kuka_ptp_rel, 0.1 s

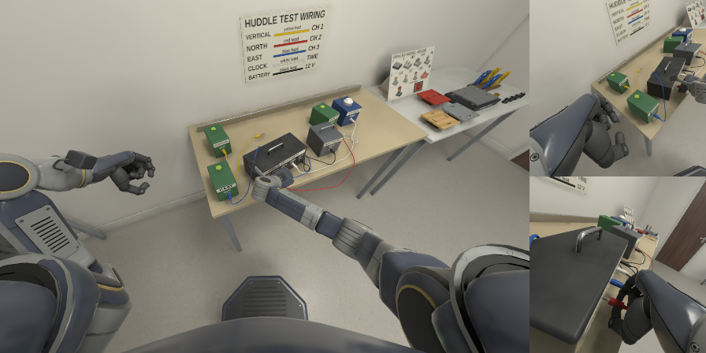R joints 6 34 -67 67 -21 -85 119, 567 -76 35, 38 3 -92, 55 -81 21, 2, tips 18 34 106, 18 57 108, 6 45 62, -11 43 55, -22 42 50. L joints 70 39 -30 123 65 -114 16, 373 298 308, 0 -34 -94, -100 0 0, 9, tips 18 -30 106, 18 -64 108, 6 -43 74, -10 -40 66, -22 -39 60. Torso joints 668. Base. Camera 105 0 699, 58 -1 -81, -2 -100 0

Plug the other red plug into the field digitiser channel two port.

R: PTP_REL {A1 -0.69, A2 0.52, A3 0.36, A4 -0.79, A5 0.37, A6 0.17, A7 0.10}
R: GRIP(0.0)
R: SET_thumb({thumb_x 0.6, thumb_y 2.1, thumb_z -1.1})
R: SET_index({index_x 1.0, index_y -2.0, index_z -2.0})
L: PTP_REL {A1 -0.02, A2 0.00, A3 -0.03, A4 -0.10, A5 -0.05, A6 0.05, A7 -0.06}
